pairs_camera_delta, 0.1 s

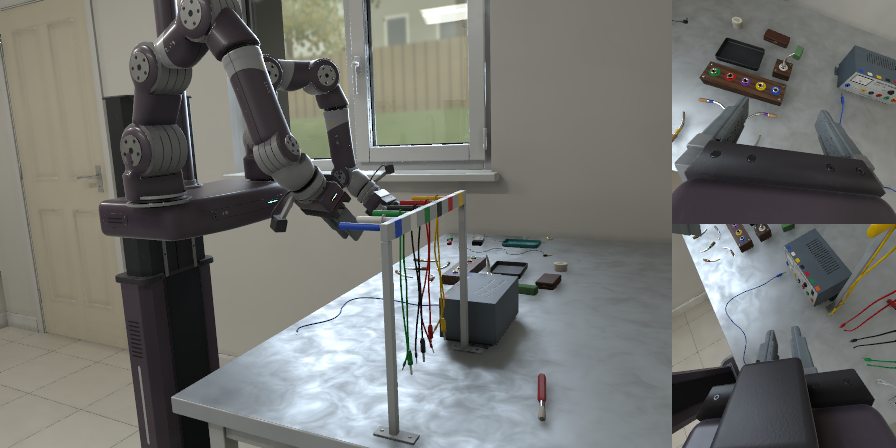R 28 13 1093, 57 60 56, 64 10 -76, 22. L 195 1 1537, 76 62 -22, -38 15 -91, 94. Base. Camera 1243, -6 -98 -18

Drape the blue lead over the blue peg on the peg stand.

R: position x=+3 y=+13 z=+52 rotation rx=+0.1 ry=-0.1 rz=-0.1 | L: position x=+0 y=+0 z=+0 rotation rx=-0.1 ry=+0.1 rz=+0.0 | base forward=+0 left=+0 turn_left=+0.0
